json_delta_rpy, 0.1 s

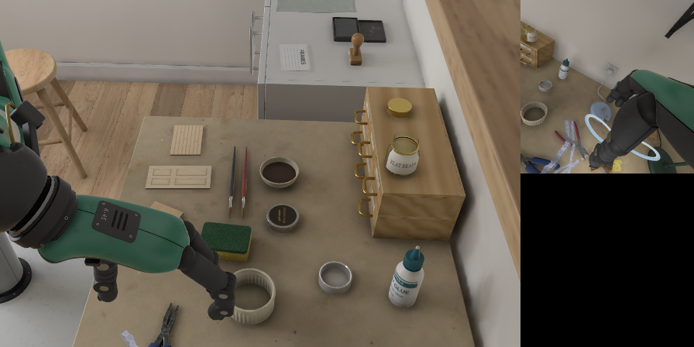R 514 -535 348, 3 7 -100, 100 -3 2, 103, tips 21 -3 155, 30 120 156, 6 122 155. Camera 640 -874 869, -3 71 -70, 100 5 0

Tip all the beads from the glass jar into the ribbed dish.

{"arm": {"position": {"x": 13.9, "y": 15.4, "z": -6.7}, "rotation": {"roll": 2.8, "pitch": -1.1, "yaw": -1.2}, "grip": 0.78, "thumb": {"thumb_x": -0.1, "thumb_y": 8.3, "thumb_z": 2.1}, "index": {"index_x": 0.0, "index_y": -4.5, "index_z": 1.6}, "middle": {"middle_x": 0.0, "middle_y": -1.4, "middle_z": 0.0}}}
